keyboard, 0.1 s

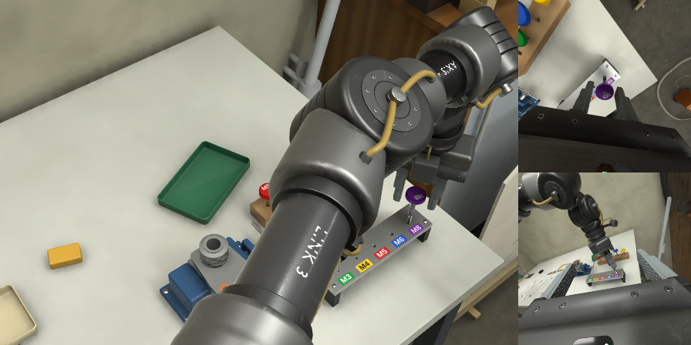R 398 627 530, -80 7 60, 60 21 77, 110. L 236 751 624, 0 100 0, 95 0 -32, 39. Camera 856, 1 75 66, 100 -1 0

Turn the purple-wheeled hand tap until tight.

L> q1 x14
